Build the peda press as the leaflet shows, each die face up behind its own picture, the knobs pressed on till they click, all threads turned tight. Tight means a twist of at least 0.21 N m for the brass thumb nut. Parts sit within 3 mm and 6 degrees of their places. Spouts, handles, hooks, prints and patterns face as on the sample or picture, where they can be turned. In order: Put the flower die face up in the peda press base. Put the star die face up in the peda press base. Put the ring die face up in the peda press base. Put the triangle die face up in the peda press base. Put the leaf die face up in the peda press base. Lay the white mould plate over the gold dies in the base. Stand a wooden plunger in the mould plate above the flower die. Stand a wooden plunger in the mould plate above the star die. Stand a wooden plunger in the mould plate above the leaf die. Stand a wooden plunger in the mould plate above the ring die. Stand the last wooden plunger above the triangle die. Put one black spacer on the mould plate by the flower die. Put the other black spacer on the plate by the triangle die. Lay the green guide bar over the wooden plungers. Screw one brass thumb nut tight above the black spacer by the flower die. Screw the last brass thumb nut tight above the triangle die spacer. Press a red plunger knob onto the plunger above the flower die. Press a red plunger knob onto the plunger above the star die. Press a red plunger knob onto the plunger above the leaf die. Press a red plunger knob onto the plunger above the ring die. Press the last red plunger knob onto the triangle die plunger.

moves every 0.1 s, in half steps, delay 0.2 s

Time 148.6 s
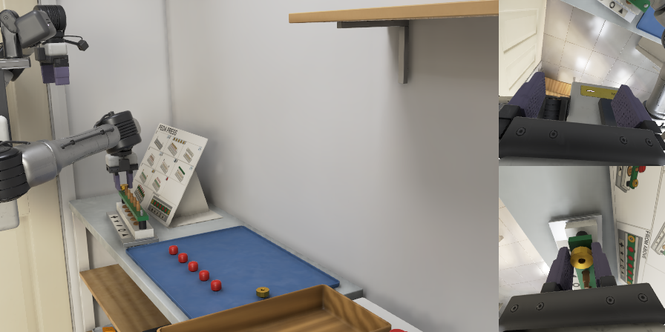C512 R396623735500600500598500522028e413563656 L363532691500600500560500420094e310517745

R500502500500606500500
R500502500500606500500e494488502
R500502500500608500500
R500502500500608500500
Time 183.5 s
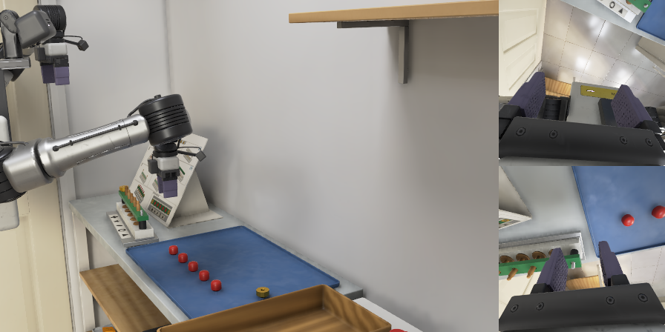C512 R445611661500600500544500410046e456547582 L363532691500600500560500420094e310517745

R561516408500460500500e499518404
R561516408500460500500
R561516410500462500500
R561520410498462500500
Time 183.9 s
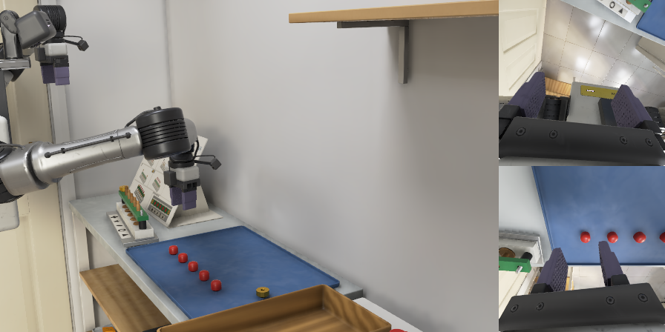C512 R458615642500600501568500427046e456551562 L363532691500600500560500420094e310517745

R559520410498462500500
R559520410500462500500e480520424
R561522408500460500500e477516430
R561522410500460498500
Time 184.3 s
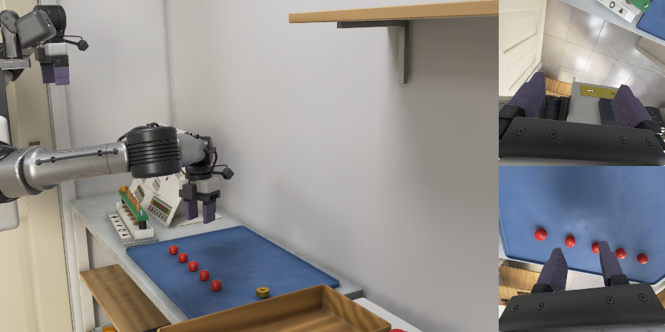C512 R471619622500600500586501448046e453557544 L363532691500600500560500420094e310517745

R561524410500462498500
R559526410498462500500
R559526410498462500500
R559526412500462500500
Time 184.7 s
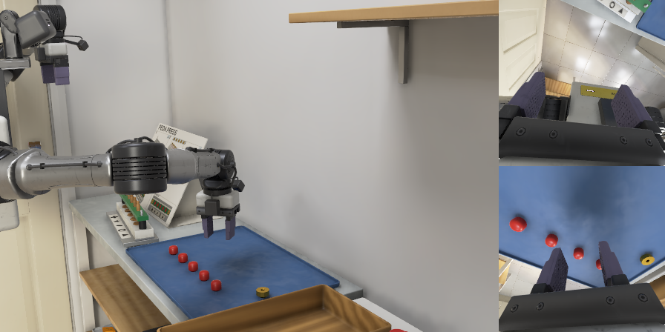C512 R484624603500600500597500475046e448562531 L363532691500600500560500420094e310517745

R559530412500462500500
R558532414500462500500e486510477
R556534416500464498500
R549532427500468498500
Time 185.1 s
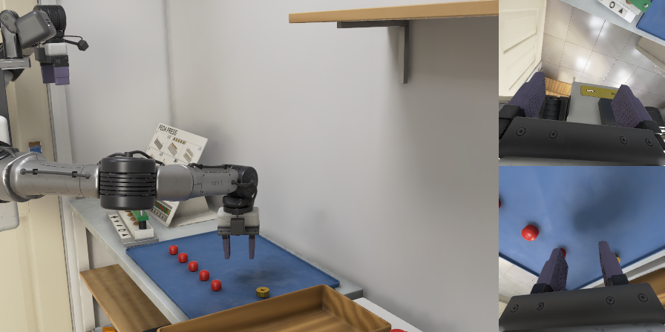C512 R496631584499600500600501502046e444566524 L363532691500600500560500420094e310517745

R538534441498474500500
R527528460498482500500
R516522479500490498500
R507514490500494498500
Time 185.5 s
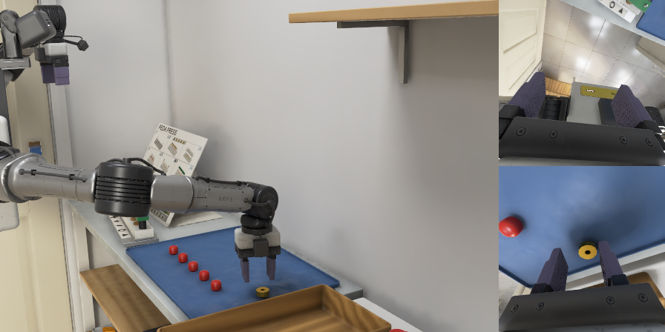C512 R505637571499600500598501521046e443569523 L363532691500600500560500420094e310517745

R502506496
R502502500500500500500
hold
hold
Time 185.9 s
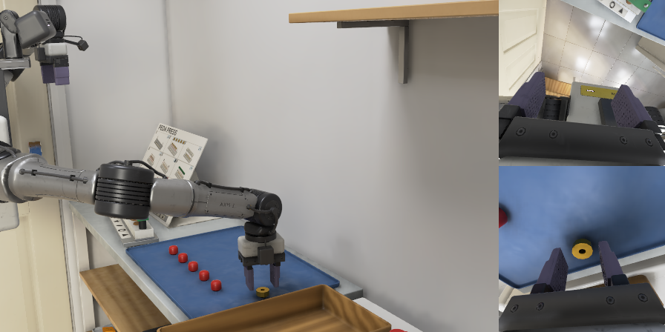C512 R506639570500600500597500524046e443569523 L363532691500600500560500420094e310517745

R498510500
R498522498
R500524498
R500518500
